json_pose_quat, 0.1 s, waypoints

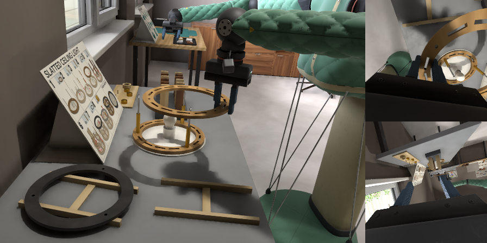R 702 -524 972, 15 89 -42, -99 17 1, 66. L 600 443 958, -1 1 -100, 88 -47 -1, 28. Camera 792 1214 1259, -10 -91 -41, -99 8 8
{"right": {"position": [0.702, -0.524, 0.972], "rotation": [0.408, -0.542, 0.647, 0.348], "gripper": 0.066}, "left": {"position": [0.600, 0.443, 0.958], "rotation": [0.006, -0.858, -0.513, 0.001], "gripper": 0.028}}

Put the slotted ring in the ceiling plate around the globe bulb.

{"right": {"position": [0.701, -0.523, 0.974], "rotation": [0.409, -0.541, 0.647, 0.348]}, "left": {"position": [0.625, 0.345, 0.984], "rotation": [0.000, -0.881, -0.474, 0.001], "gripper": 0.015}}
